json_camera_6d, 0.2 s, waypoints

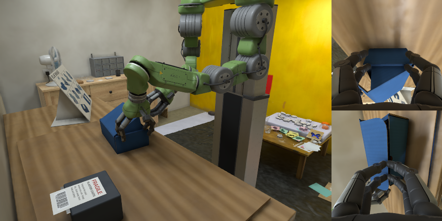R -85 4 932, -72 67 -19, 50 68 53, 0, tips 18 -7 146, 18 6 147, -18 7 147, -18 -5 146. L -115 83 801, -13 82 56, -88 17 -45, 83, tips 18 50 147, 18 -49 146, -18 -47 146, -18 53 146. Base. Camera 442, -2 -94 -34
{"right": {"position": [-0.085, 0.004, 0.932], "rotation": [-0.485, -0.291, 0.825, 0.498, 0.684, 0.534], "gripper": 0.000, "thumb": [0.018, -0.007, 0.146], "index": [0.018, 0.006, 0.147], "middle": [-0.018, 0.007, 0.147], "ring": [-0.018, -0.005, 0.146]}, "left": {"position": [-0.115, 0.083, 0.801], "rotation": [0.458, 0.552, -0.697, -0.879, 0.168, -0.445], "gripper": 0.083, "thumb": [0.018, 0.050, 0.147], "index": [0.018, -0.049, 0.146], "middle": [-0.018, -0.047, 0.146], "ring": [-0.018, 0.053, 0.146]}, "base": [0.000, 0.000, 0.000]}

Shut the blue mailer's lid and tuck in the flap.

{"right": {"position": [-0.102, 0.009, 0.923], "rotation": [-0.490, -0.286, 0.824, 0.488, 0.693, 0.531], "gripper": 0.000, "thumb": [0.018, -0.004, 0.145], "index": [0.018, 0.000, 0.144], "middle": [-0.018, -0.001, 0.144], "ring": [-0.018, 0.000, 0.144]}, "left": {"position": [-0.114, 0.095, 0.806], "rotation": [0.463, 0.537, -0.705, -0.879, 0.179, -0.441], "gripper": 0.084, "thumb": [0.018, 0.050, 0.147], "index": [0.018, -0.049, 0.147], "middle": [-0.018, -0.039, 0.148], "ring": [-0.018, 0.050, 0.147]}, "base": [0.000, 0.000, 0.000]}
